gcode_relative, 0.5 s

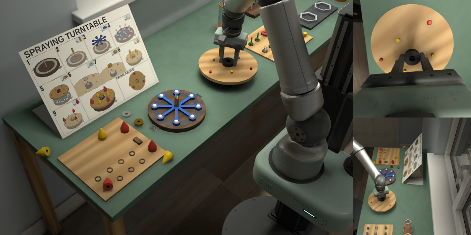R -168 -426 68, 0 0 -100, 35 -94 0, 42. Camera 882 282 978, -53 -49 -69, -68 73 1

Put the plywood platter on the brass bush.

G91 G1 X102.2 Y0.8 Z64.1 A-0.3 B0.2 C13.4 S30.5
